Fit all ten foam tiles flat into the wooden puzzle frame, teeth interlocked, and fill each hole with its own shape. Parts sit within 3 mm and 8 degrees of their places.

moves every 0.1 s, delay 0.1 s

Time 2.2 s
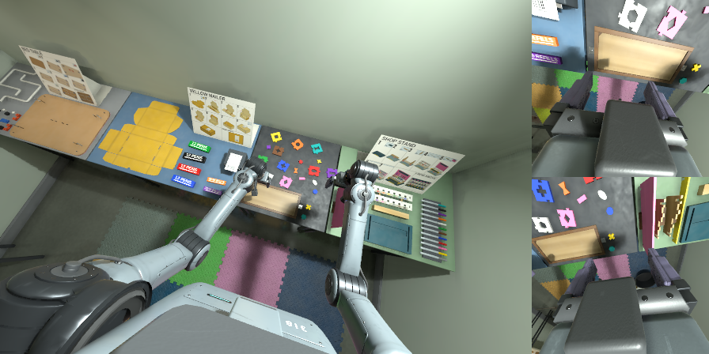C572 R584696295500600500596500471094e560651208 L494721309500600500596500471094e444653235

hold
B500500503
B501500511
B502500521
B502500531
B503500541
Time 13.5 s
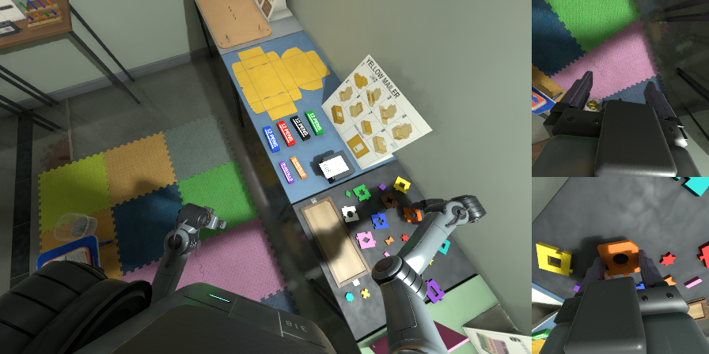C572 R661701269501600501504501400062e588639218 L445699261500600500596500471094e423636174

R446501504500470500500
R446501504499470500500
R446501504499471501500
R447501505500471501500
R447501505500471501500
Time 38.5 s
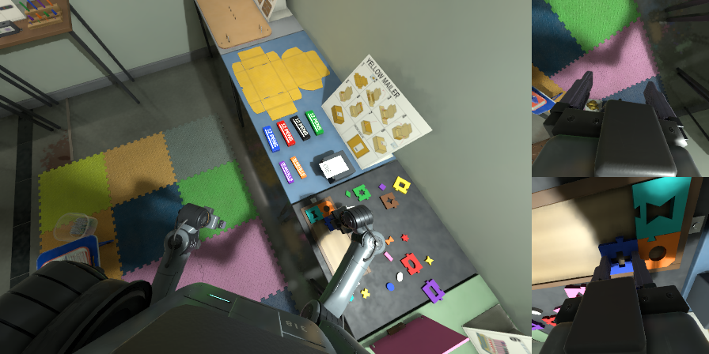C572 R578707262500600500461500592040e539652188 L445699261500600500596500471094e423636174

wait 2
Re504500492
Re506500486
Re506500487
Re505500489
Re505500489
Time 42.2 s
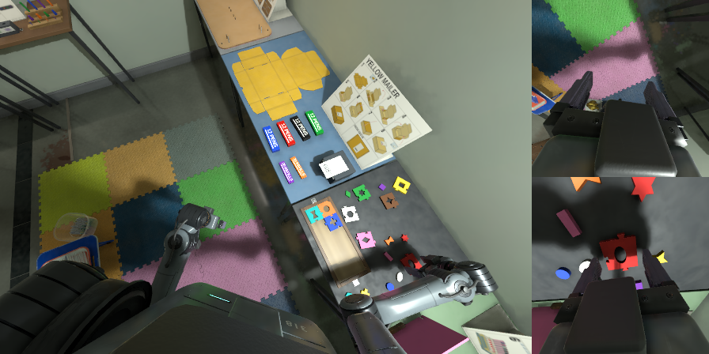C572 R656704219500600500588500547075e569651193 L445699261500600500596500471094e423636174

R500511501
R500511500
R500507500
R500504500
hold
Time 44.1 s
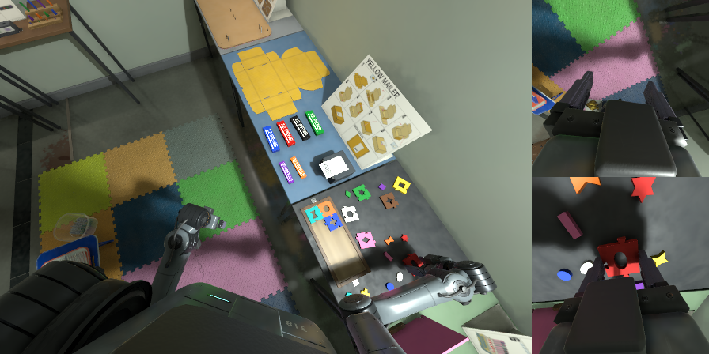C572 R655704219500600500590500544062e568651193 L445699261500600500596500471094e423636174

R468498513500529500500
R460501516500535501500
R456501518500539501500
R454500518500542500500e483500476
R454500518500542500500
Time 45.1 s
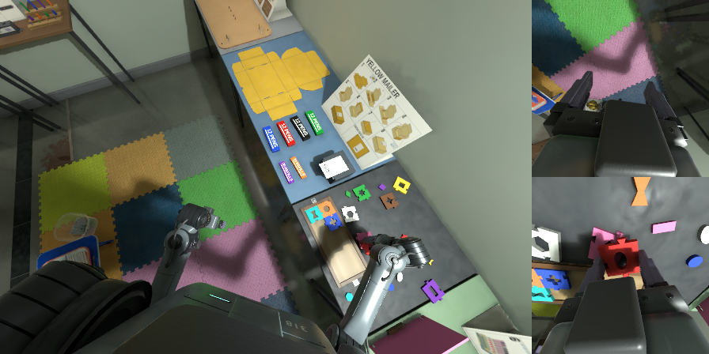C572 R610702237500600500559499419062e553651172 L444699261500600500596500471094e423636174

R455500519500541500500
R455500519501541500500
R455499519501542500500
R455499519500542501500
R457500519500542501500
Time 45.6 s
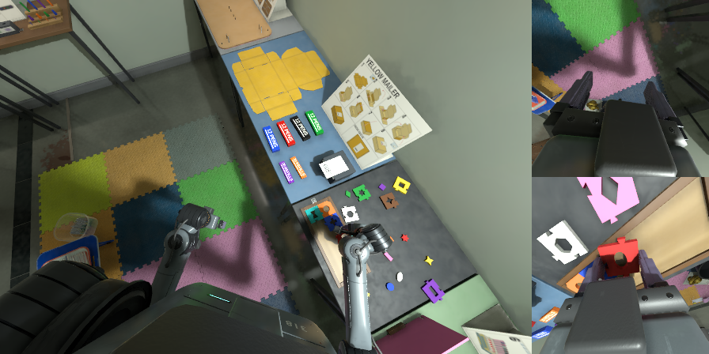C572 R584702247501600500482500402062e564649167 L444699261500600500596500471094e423636174

R463500516500542500500
R471500513500541500500e510501515
R480502510500535500500e500502511
R486504507501528500500e494503506
R492505504501520500500e493502503
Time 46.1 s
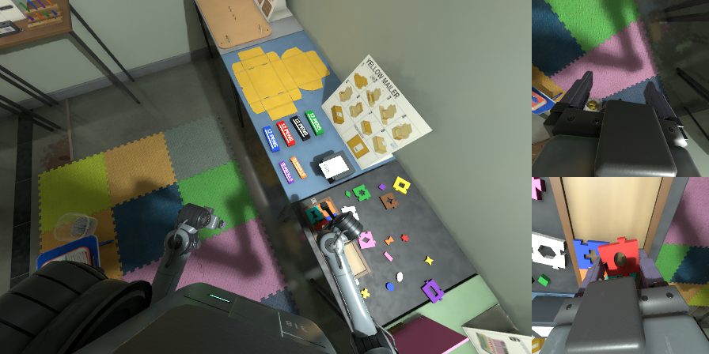C572 R565703254500600499419500441062e572649174 L444699261500600500596500471094e423636174

R496505502500514500500
R499502501500507500500
R500500501
R500500500
hold
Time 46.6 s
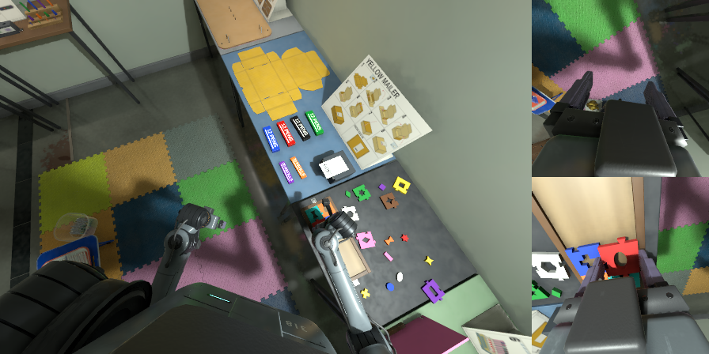C572 R563704256500600500408500461062e570650175 L445699261500600500596500471094e423636174

hold
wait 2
R500500499501500498500
R501500499502500495500
R501500499502500495500
R500500499502500496500
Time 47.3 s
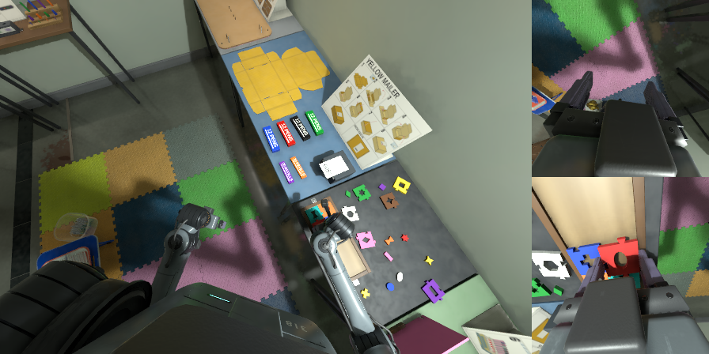C572 R563705255506600502408506461062e574649175 L445699261500600500596500471094e423636174

R499500500
hold
R500501500
R500502500
R500502500
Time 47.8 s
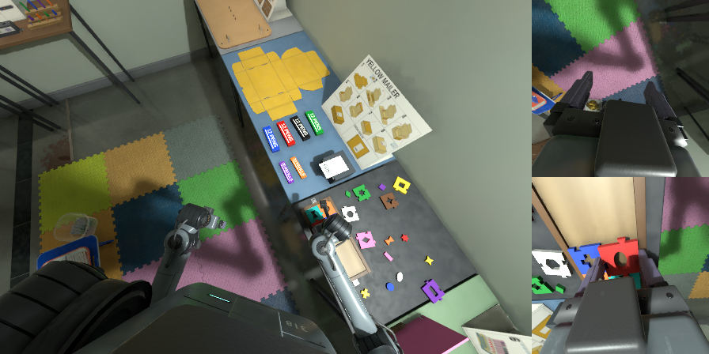C572 R563705255508600503408508461062e575649175 L445699261500600500596500471094e423636174

R500502500
R500502500
R500502500
hold
hold
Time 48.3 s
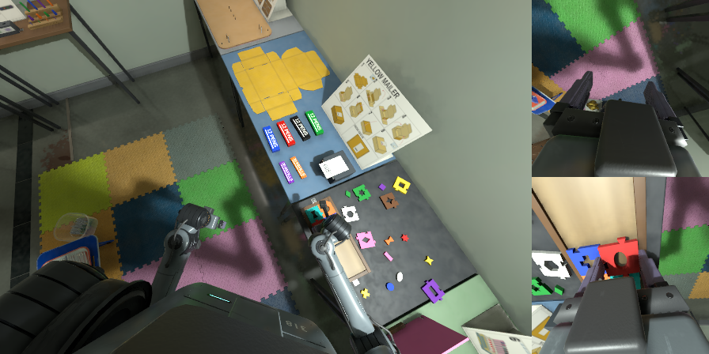C572 R563706255507600503408508461062e573649174 L444699261500600500596500471094e423636174

hold
R500500501
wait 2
R499500500
hold
R500501500
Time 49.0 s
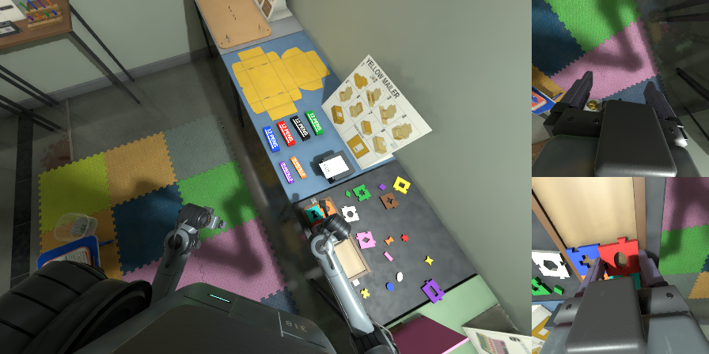C572 R563706256508600503408508461062e573649175 L444699261500600500596500471094e423636174

R500502500
R500502500
hold
hold
R500500500500500501500
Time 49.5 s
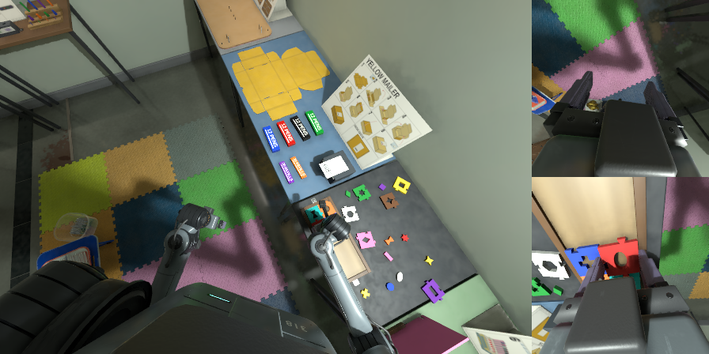C572 R563707256508600503408508461062e572650174 L445699261500600500596500471094e423636174

R500501500499500502500
R500501500498500503500
R500500500499500503500
R500500500499500503500
R500501500499500503500
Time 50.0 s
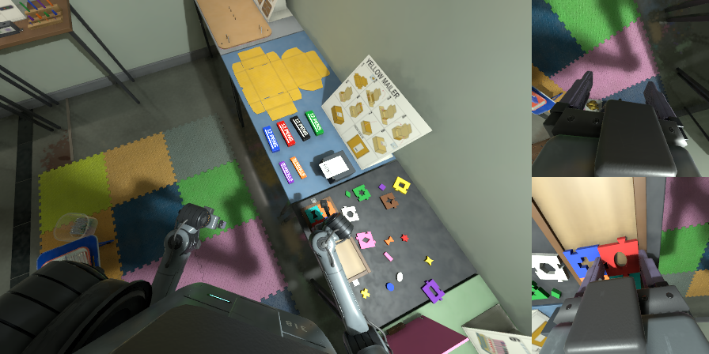C572 R563707255503600501408503461062e568650174 L445699261500600500596500471094e423636174

R501500500499500502500
R500500500499500501514
R500500500500500500505
hold
R500500500
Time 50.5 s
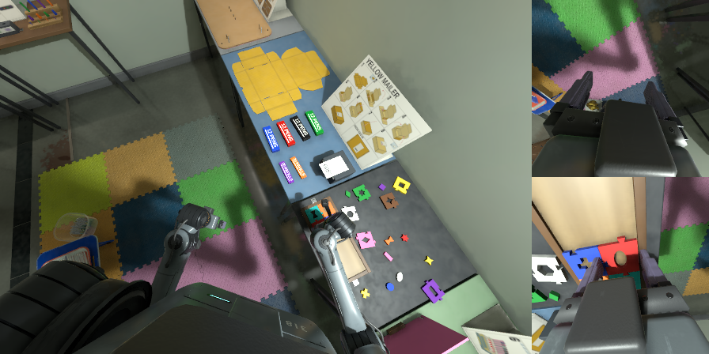C572 R563707256500600500408500461075e566651175 L444699261500600500596500471094e423636174

hold
hold
hold
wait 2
R500498500
R500496501500500500473
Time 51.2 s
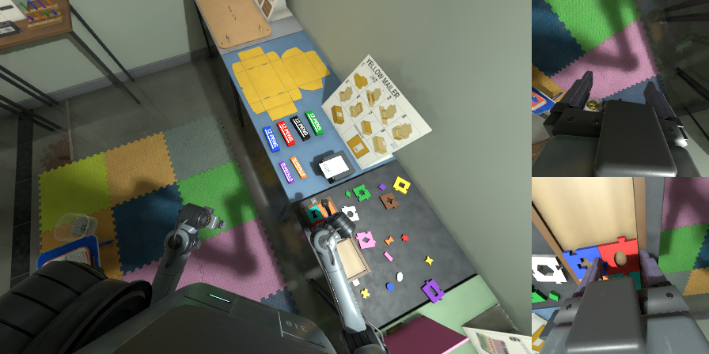C572 R563707256500600500408500461067e566651175 L444699261500600500596500471094e423636174

R501496501
hold
hold
hold
hold
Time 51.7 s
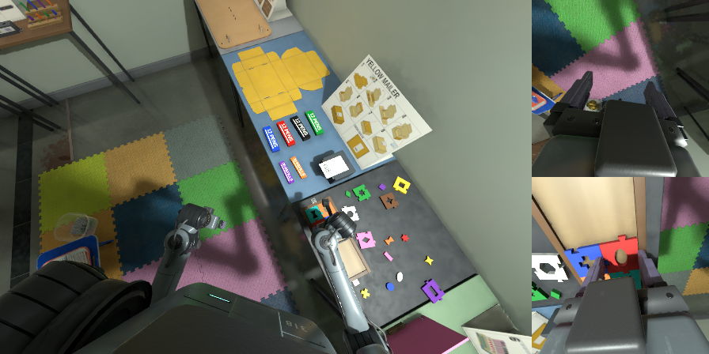C572 R563706256500600500408500461046e568650175 L444699261500600500596500471094e423636174

hold
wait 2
R500501500
R500502500
R500503500
R500505500
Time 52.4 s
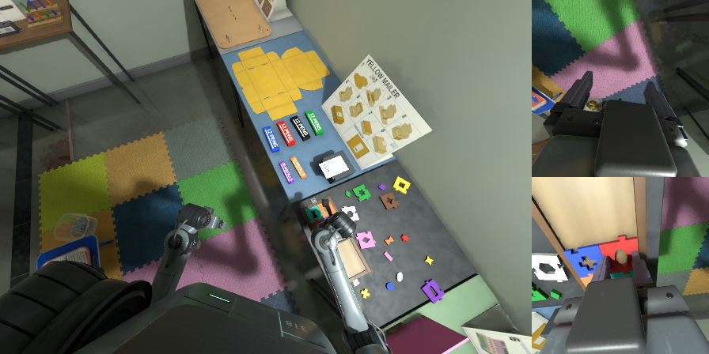C572 R563706256500600500408500461040e568651175 L445699261500600500596500471094e423636174

hold
hold
R500496500500500500535
R501490499500499500500
R506487498500496500500
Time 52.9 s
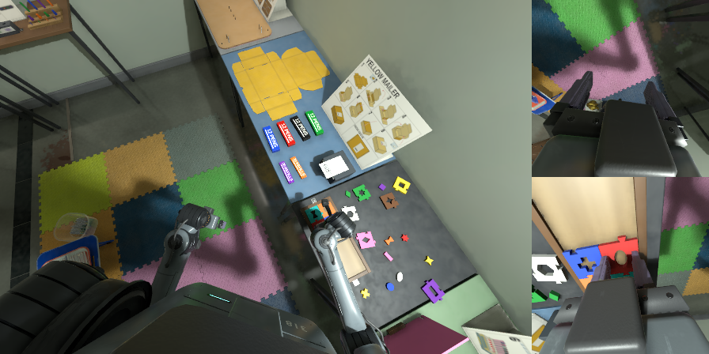C572 R563706256500600500408500461040e567651175 L444699261500600500596500471094e423636174

R512489497500492500500
R521494494500486500500
R529499492500480500500
R536501490500476500500
R542500489500473500500
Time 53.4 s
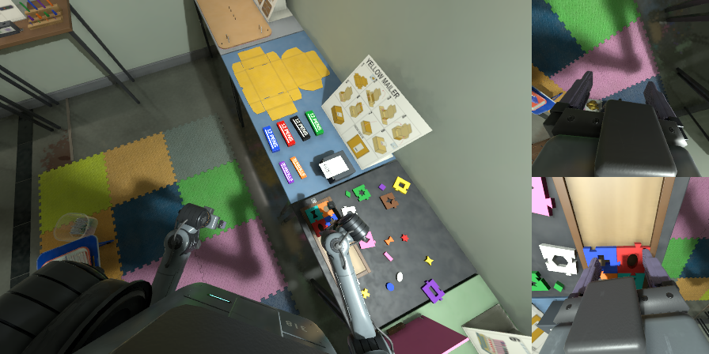C572 R574702253500600500422500438075e567650170 L444699261500600500596500471094e423636174

R543500488500471500500
R543500488500471500500
R543500488500471499500
R542500489500471499500
R537501491500471499500
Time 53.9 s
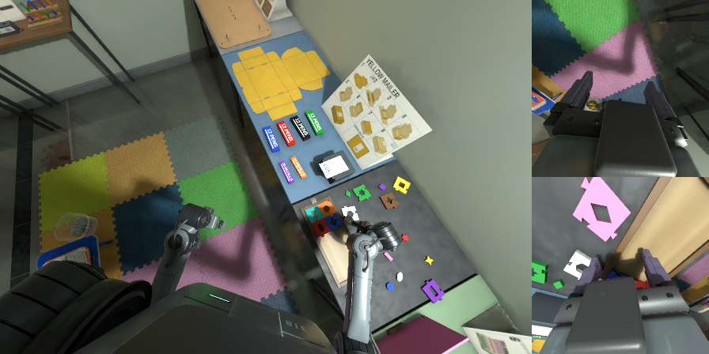C572 R596702247500600500460500408075e559651171 L444699261500600500596500471094e423636174

R529501493500472500500
R520503495500476500500
R513504496500481499500
R507505498500486499500
R504505499500491500500
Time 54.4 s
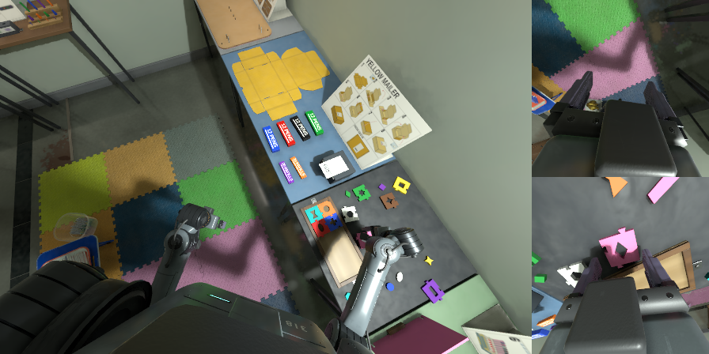C572 R611703243500600500510500401075e554652177 L444699261500600500596500471094e423636174

R502503500500495500500
hold
hold
hold
R500506500
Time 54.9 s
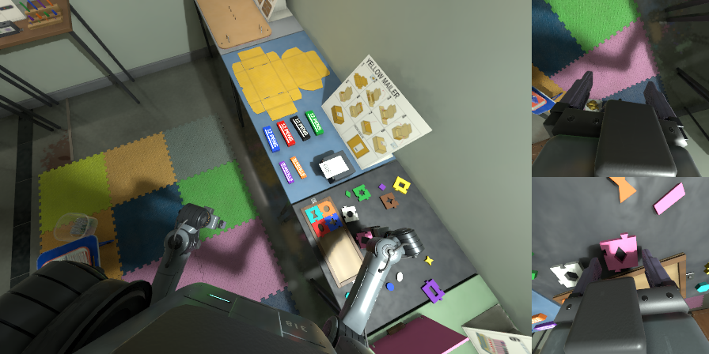C572 R611705243500600500517500401075e553652178 L444699261500600500596500471094e423636174

R500511500
R499510500
R499507500
R500504500
hold
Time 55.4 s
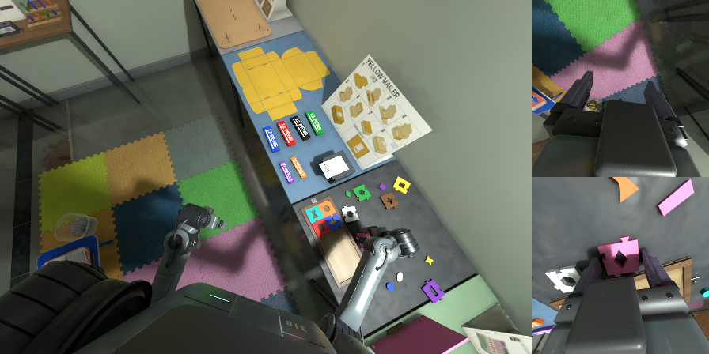C572 R611709243500600500517500401075e551652179 L444699261500600500596500471094e423636174

hold
R500500500500500500480
hold
hold
hold
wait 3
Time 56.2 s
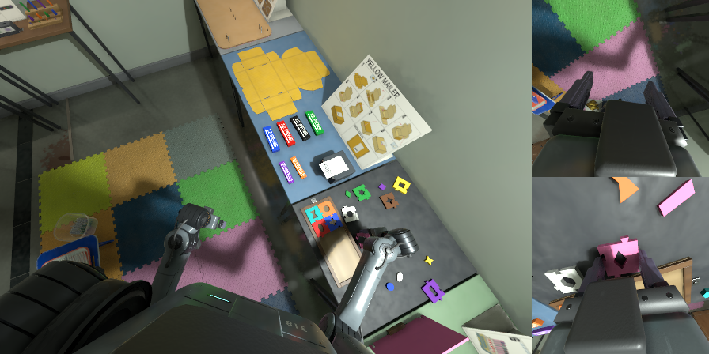C572 R611709243500600500517500401062e551653179 L445699261500600500596500471094e423636174

hold
R500492499500500500490
R500484500500499500500
R498483500500495500500
R493487501500490500500
R487493502500481500500
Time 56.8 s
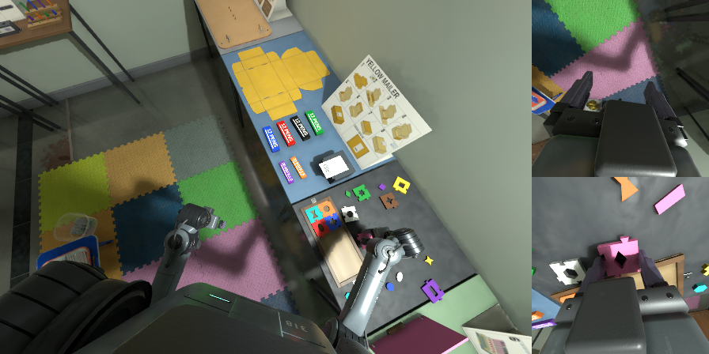C572 R610702243500600500525500403062e553652176 L445699261500600500596500471094e423636174

R483498503500473500500
R479500504500467500500
R476501504500463500500
R475500504500461500500
R475500504500461501500
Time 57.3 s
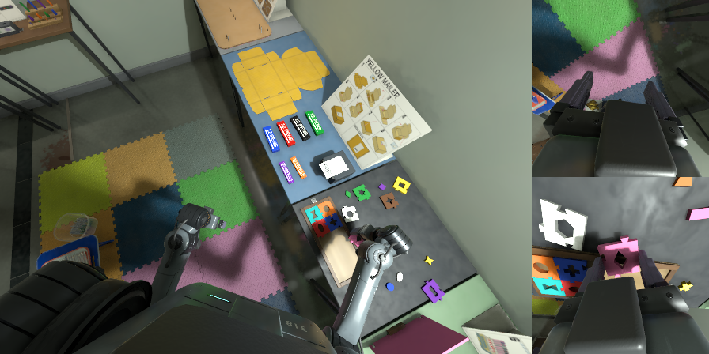C572 R598702245501600500578499438062e548651171 L444699261500600500596500471094e423636174

R476500504500461501500
R476500504500461500500
R479501503501461500500
R484501502500462500500
R488503502500468500500
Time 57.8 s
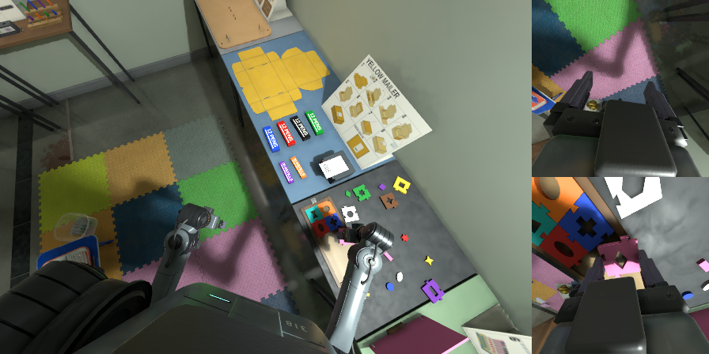C572 R586702247500600500600500508062e543650167 L444699261500600500596500471094e423636174

R493504502500474501500
R496504501500482501500
R497504501500488500500
hold
hold
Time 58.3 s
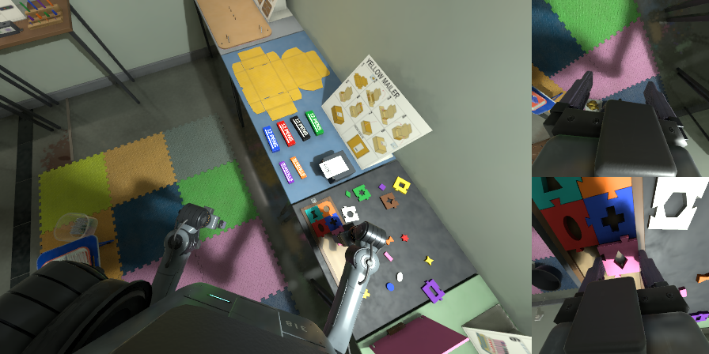C572 R584704247500600500592500539062e541650167 L444699261500600500596500471094e423636174

R500500500500500500500
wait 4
R502501500500499500500
R502502500500498500500
R501501500
R501501500500499500500
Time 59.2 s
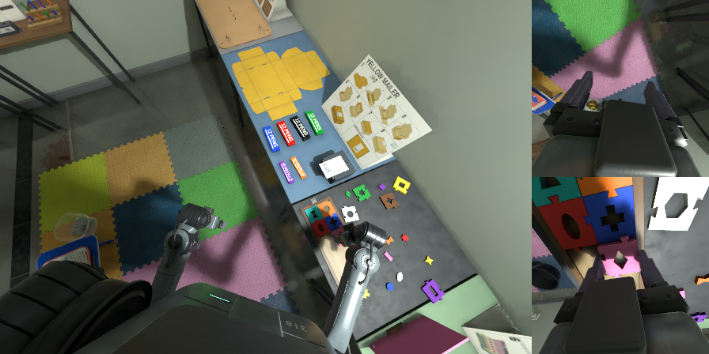C572 R584705247500600500591500541062e541650168 L445699261500600500596500471094e423636174

hold
R500501500
R500502500
R500503499
hold
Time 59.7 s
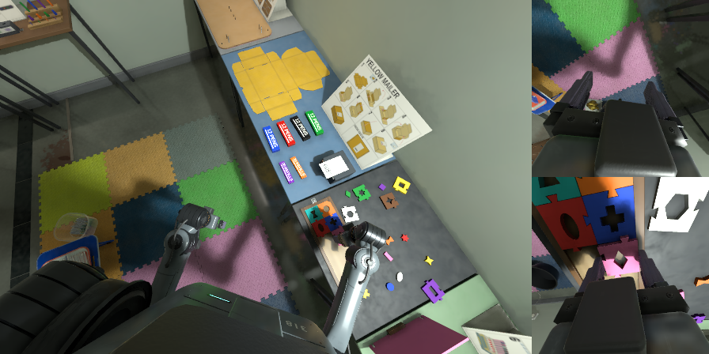C572 R584705247500600500591500541062e541650168 L445699261500600500596500471094e423636174

hold
R500500499
R500498499
R500497500
hold
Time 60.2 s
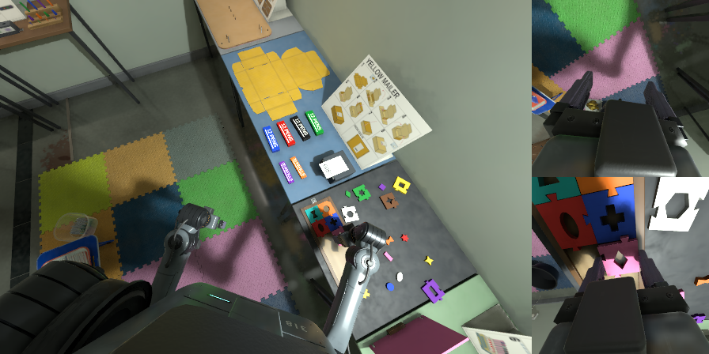C572 R584705247500600500591500541062e541650168 L444699261500600500596500471094e423636174

hold
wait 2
R500501500
hold
R500501500
R500502500
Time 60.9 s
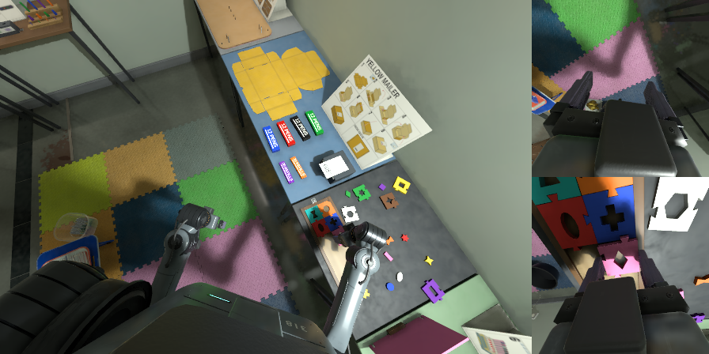C572 R584705247500600500591500541062e541650168 L444699261500600500596500471094e423636174

R500503500
R500503500
hold
hold
hold
R499500500500501500500
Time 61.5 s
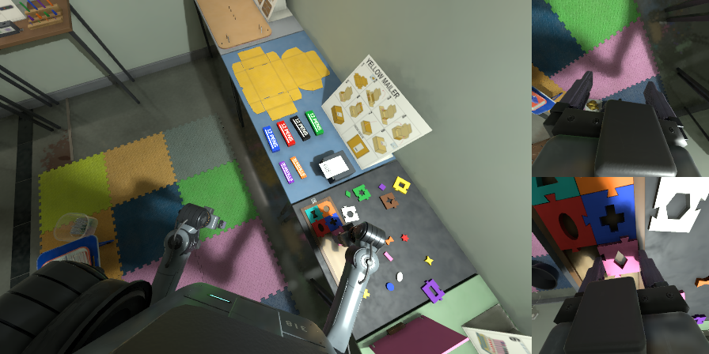C572 R584706247500600500591500541062e541650168 L445699261500600500596500471094e423636174

R498501500500502500500
R499504500
R500506500
R500504500
hold
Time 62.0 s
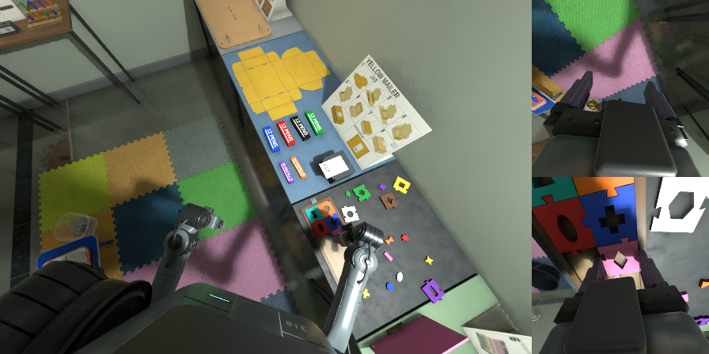C572 R584708247500600500592500540062e541650167 L445699261500600500596500471094e423636174

hold
R500500500500500500514
R500500500500500500505
hold
hold
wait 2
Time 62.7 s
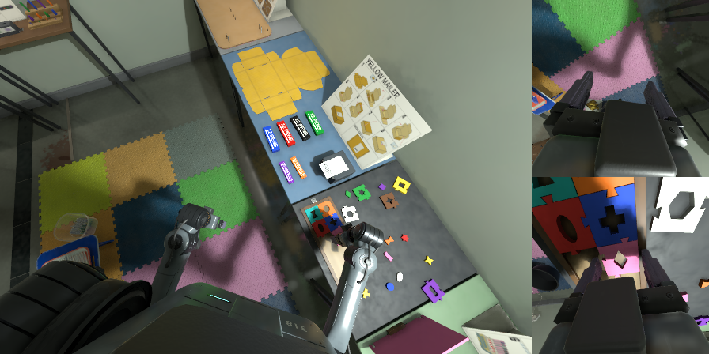C572 R584708247500600500592500540076e541650167 L444699261500600500596500471094e423636174

hold
hold
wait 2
R500494500500500500515
R500489501
R502487504500496500500
